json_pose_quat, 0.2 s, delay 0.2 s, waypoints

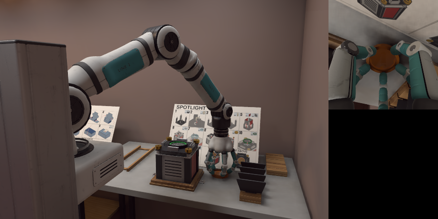R 627 -294 828, 0 0 -100, -50 -87 0, 53, tips 0 -35 145, 34 -11 146, 21 28 145, -20 28 146, -35 -12 146. Base. Camera -399 -443 1262, 92 36 -17, 36 -93 -1
{"arm": {"position": [0.627, -0.294, 0.828], "rotation": [0.002, 0.966, -0.257, -0.001], "gripper": 0.053, "thumb": [0.000, -0.035, 0.145], "index": [0.034, -0.011, 0.146], "middle": [0.021, 0.028, 0.145], "ring": [-0.020, 0.028, 0.146], "little": [-0.035, -0.012, 0.146]}, "base": [0.000, 0.000, 0.000]}

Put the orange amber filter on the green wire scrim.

{"arm": {"position": [0.624, -0.288, 0.924], "rotation": [0.001, 0.966, -0.259, 0.001], "gripper": 0.039, "thumb": [0.000, -0.025, 0.141], "index": [0.015, -0.005, 0.138], "middle": [0.011, 0.015, 0.138], "ring": [-0.008, 0.012, 0.138], "little": [-0.017, -0.006, 0.139]}, "base": [0.000, 0.001, 0.000]}
